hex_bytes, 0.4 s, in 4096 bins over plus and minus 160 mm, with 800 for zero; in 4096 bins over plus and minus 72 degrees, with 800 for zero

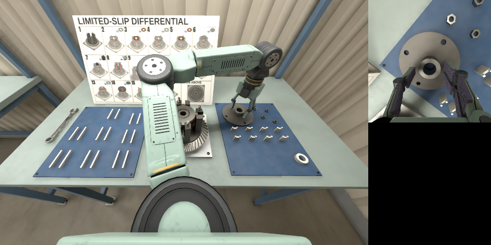R 268 414 430, 0 100 0, 70 0 -71, 64. Base. Head 0 50. Camera 458, 0 77 64, 100 0 0

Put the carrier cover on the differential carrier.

802801899800800800781800800800800800
